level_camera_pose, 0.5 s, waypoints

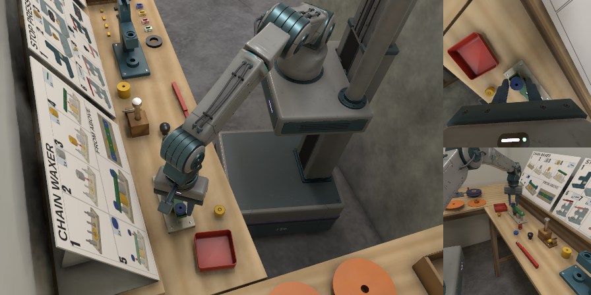R -3 919 511, 0 100 -1, -97 1 24, 36. Camera 996, 8 79 60, 99 -10 0
R499730378500600499403501524036

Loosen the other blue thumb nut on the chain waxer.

R499730378500600499419501558036
